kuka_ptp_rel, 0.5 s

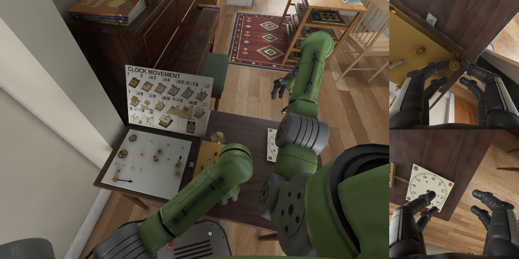R joints 35 23 67 20 57 -144 23, 520 -500 203, 0 0 -100, 100 0 0, 69, tips 18 -43 146, 18 43 147, -18 43 147, -18 -43 147. L joints -65 -32 95 44 51 -136 125, 243 -147 114, 0 0 -100, -99 -15 0, 24, tips 19 19 147, 18 -21 146, -18 -20 146, -18 19 146. Torso joints 690. Base. Camera 103 -18 746, 55 -12 -82, -21 -98 0

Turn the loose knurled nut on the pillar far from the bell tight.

R: PTP_REL {A1 0.00, A2 -0.01, A3 -0.13, A4 0.08, A5 -0.08, A6 0.10, A7 -0.07}
R: GRIP(69.5)
L: PTP_REL {A1 1.14, A2 3.28, A3 -5.15, A4 3.56, A5 2.49, A6 -3.28, A7 -27.68}
L: GRIP(0.8)
L: SET_thumb({thumb_x -0.3, thumb_y -15.1, thumb_z -6.3})
L: SET_index({index_x 0.0, index_y 21.2, index_z -8.8})
L: SET_middle({middle_x 0.0, middle_y 21.7, middle_z -9.1})
L: SET_ring({ring_x 0.0, ring_y -20.6, ring_z -8.6})
